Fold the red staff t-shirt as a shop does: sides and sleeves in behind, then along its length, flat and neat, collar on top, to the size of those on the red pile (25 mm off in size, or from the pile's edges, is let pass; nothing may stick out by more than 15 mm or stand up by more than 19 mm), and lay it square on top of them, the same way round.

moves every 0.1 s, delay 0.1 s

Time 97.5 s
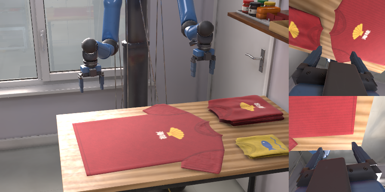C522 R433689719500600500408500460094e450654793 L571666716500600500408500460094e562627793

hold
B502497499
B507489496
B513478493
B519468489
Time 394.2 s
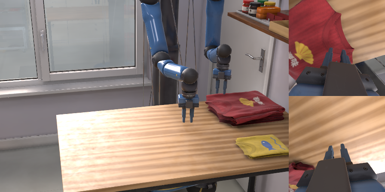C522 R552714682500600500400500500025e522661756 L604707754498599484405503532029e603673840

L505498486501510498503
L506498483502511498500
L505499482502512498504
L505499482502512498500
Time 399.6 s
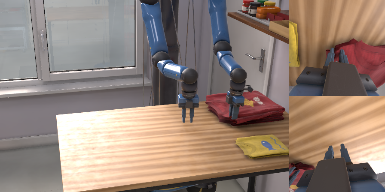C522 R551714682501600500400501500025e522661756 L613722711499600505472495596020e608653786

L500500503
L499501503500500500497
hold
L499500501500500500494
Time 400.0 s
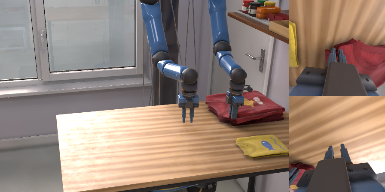C522 R551714682501600500400501500025e522661756 L613722711499600505472495596012e608654788

L499499502500500500494
L499499503
hold
hold
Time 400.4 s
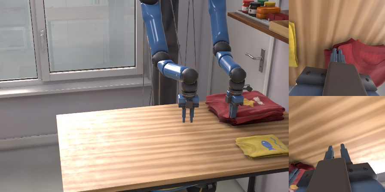C522 R551714682500600500400500500025e522661756 L613722712499600505472495596005e607655788

L500500500500500500490
hold
hold
R500499500500499500500
R501499501500498500500
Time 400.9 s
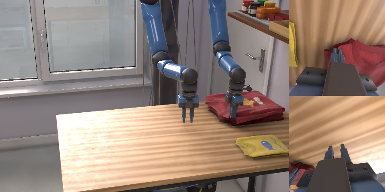C522 R551714682500600500400500500025e522661756 L613722712499600505472495596004e607655788

R502499501500496500500 L500499500499500500500
R502499502500493500500 L500498500
R503497502500491500500 L500498501499500501500
R504497503500489500500 L500498501
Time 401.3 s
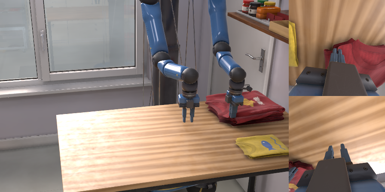C522 R552714683500600500400500495025e522661756 L613722712499600505472495596004e607655789

R505497503500486500500 L500497501499500501500
R505497504500484500503 L500496500
R505496504500484500500 L501496501498500500500
R506496504500484500500 L501496501
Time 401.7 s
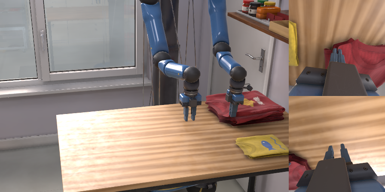C522 R554713684500600500403500476025e523661757 L613721712497600503472496596004e608656790

R507496504500483500500 L501496501499500501500
R507497504500483500500 L501496501499500501500
R507497505500483500500 L501496501498500501500
R507497505500483500500 L500495501
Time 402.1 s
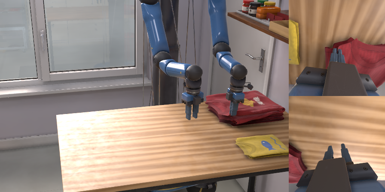C522 R557711686500600500412500452028e524661758 L613719713497600501472498596004e608657792

R507497505500484500500 L500495501499500501500
R507497505500484500500 L501495501498500501500
R507498505499483500500 L501495502498500501500
R507498505499483500503 L501495502498499501500
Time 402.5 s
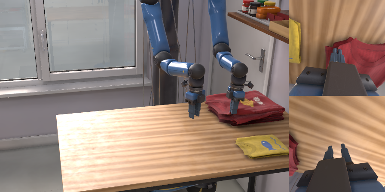C522 R560710688500600500429500429028e525661758 L613717713495600498472500596004e608658794

R508498506499484500500 L502495502498499501500
R508498506499484500500 L502495503498500501500
R508498506499484500500 L502494503497500501500
R508498506499484500500 L502494503497500501500
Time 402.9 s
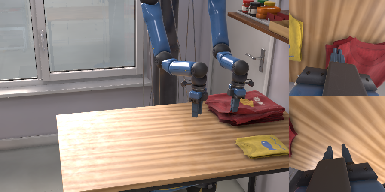C522 R564709690500600499450499414031e526662760 L614715714494600496471502596004e609660796

R509498507499483500500 L503495504498500501500
R509498507500483500500 L504494504498500502500
R509498506500484501500 L504494504497500502500
R509498506499484500503 L504494505497500501500
